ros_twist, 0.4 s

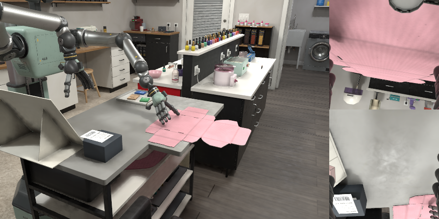R 461 -158 199, 17 0 -99, -1 100 0, 126, tips 0 -76 145, 23 74 147, 0 74 147, -23 74 147. L 833 115 34, 70 -8 -71, 0 99 -11, 126, tips 0 76 145, 23 -74 147, 0 -74 147, -23 -74 147. Base. Camera 1394 -1099 588, -42 84 -36, 89 45 1

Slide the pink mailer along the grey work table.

right_twist: {linear: {x: 0.000, y: 0.000, z: 0.000}, angular: {x: 0.00, y: 0.00, z: 0.00}}
right_gripper: {position: 0.126}
right_thumb: {thumb_x: 0.000, thumb_y: 0.000, thumb_z: 0.000}
right_index: {index_x: 0.000, index_y: 0.000, index_z: 0.000}
right_middle: {middle_x: 0.000, middle_y: 0.000, middle_z: 0.000}
right_ring: {ring_x: 0.000, ring_y: 0.000, ring_z: 0.000}
left_twist: {linear: {x: 0.000, y: 0.000, z: -0.011}, angular: {x: 0.00, y: 0.00, z: 0.00}}
left_gripper: {position: 0.126}
left_thumb: {thumb_x: 0.000, thumb_y: 0.000, thumb_z: 0.000}
left_index: {index_x: 0.000, index_y: 0.000, index_z: 0.000}
left_middle: {middle_x: 0.000, middle_y: 0.000, middle_z: 0.000}
left_ring: {ring_x: 0.000, ring_y: 0.000, ring_z: 0.000}
cmd_vel: {linear: {x: 0.000, y: 0.000}, angular: {z: 0.000}}
